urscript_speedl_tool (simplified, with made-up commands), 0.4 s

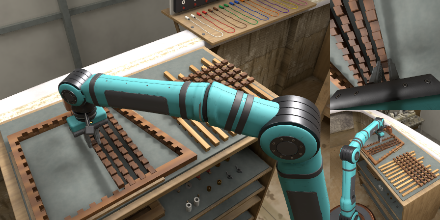R -248 728 648, 1 100 -1, -84 0 -55, 17. Camera 788, -1 67 74, 100 2 0

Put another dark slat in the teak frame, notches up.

speedl(in_tool([0.001, 0.001, 0.011, 0.00, 0.00, 0.00]), a=5)
rq_move(254)
